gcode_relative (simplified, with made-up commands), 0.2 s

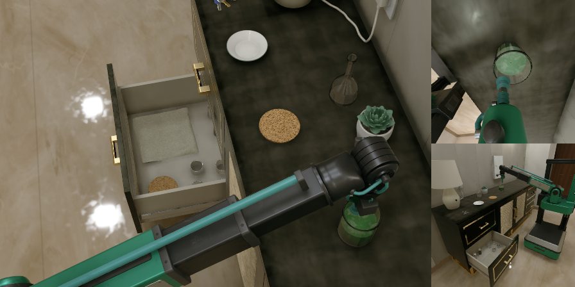R 140 -692 887, 0 0 -100, 0 -100 0, 40. Camera -344 -332 1989, 53 -9 -84, -20 -98 -2

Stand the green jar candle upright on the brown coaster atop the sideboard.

G91 G1 X0.3 Y-0.6 Z-13.4
